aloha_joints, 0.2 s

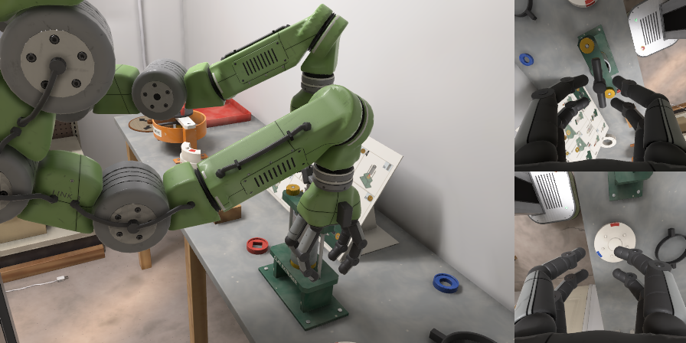R joints 11 -37 89 63 114 155 109, 422 -266 261, 0 0 -100, 99 -12 0, 38, tips 18 -27 146, 18 27 146, -18 27 146, -18 -27 146. L joints -30 19 62 38 104 165 108, 524 -61 331, 0 1 -100, -89 45 0, 32, tips 18 24 147, 18 -24 147, -18 -24 146, -18 24 146. Torso joints 816. Base. Camera 23 -776 756, 42 78 -46, 89 -46 2
[-0.531, 0.331, 1.074, 0.660, 1.817, 2.883, 1.888, 0.26, 0.018, 0.024, 0.147, 0.018, -0.024, 0.147, -0.018, -0.024, 0.146, -0.018, 0.024, 0.146, 0.194, -0.639, 1.560, 1.095, 1.984, 2.706, 1.908, 0.30, 0.018, -0.027, 0.146, 0.018, 0.027, 0.146, -0.018, 0.027, 0.146, -0.018, -0.027, 0.146, 0.816, 0.000, 0.000, 0.000]

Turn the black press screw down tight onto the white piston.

[-0.525, 0.330, 0.981, 0.748, 1.869, 2.848, 1.969, 0.09, 0.018, 0.012, 0.147, 0.018, -0.013, 0.147, -0.018, -0.013, 0.146, -0.018, 0.014, 0.146, 0.195, -0.638, 1.560, 1.094, 1.984, 2.707, 1.907, 0.30, 0.018, -0.028, 0.146, 0.018, 0.028, 0.146, -0.018, 0.027, 0.146, -0.018, -0.027, 0.146, 0.816, 0.000, 0.000, 0.000]
